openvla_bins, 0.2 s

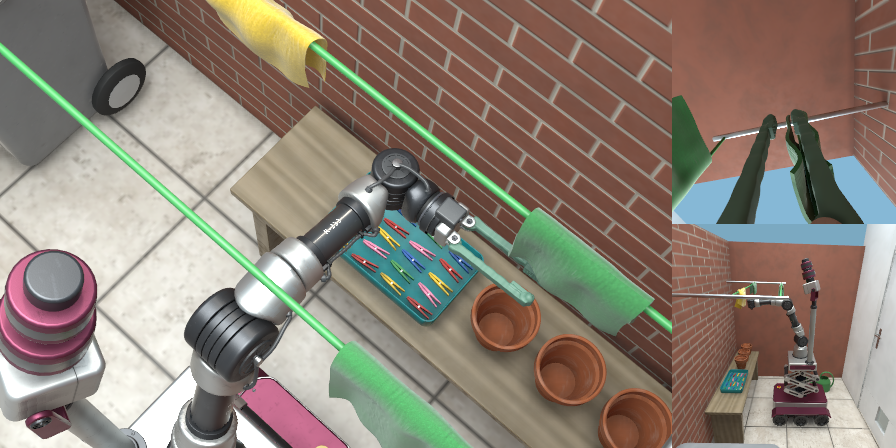R 282 89 1354, 75 60 -27, 66 -70 27, 22. Camera 2602, 2 -36 -93

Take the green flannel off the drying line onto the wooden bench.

134 128 119 128 128 128 59
